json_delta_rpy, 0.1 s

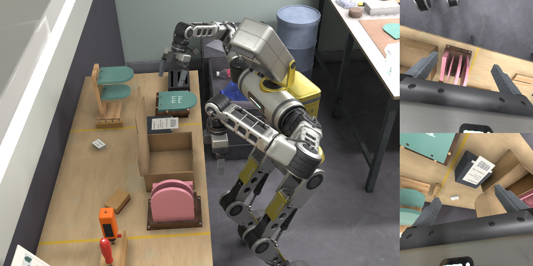R 305 -377 239, 43 17 -88, -37 93 0, 110. L 368 201 281, 0 0 -100, 34 94 0, 110. Base. Camera 840 1166 1277, -30 -71 -64, -91 42 -4

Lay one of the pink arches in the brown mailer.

{"left": {"position": {"x": -0.3, "y": 0.6, "z": 0.0}}, "base": {"forward": 4.4, "left": 0.4, "turn_left": -1.5}}
